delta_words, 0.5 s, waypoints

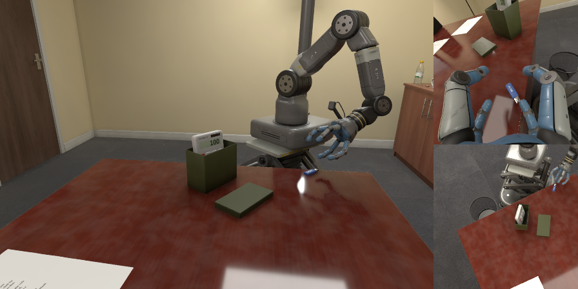R 318 308 857, -82 50 -27, 30 78 54, 77, tips 0 -45 123, 45 0 123, 0 45 123, -45 0 123. Camera 390, 0 32 95, 100 1 0

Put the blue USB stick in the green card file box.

R right 11 down 19 away 7 tipaway 17 ccw 17 open 1t500499500i500500500m500500500r500500500
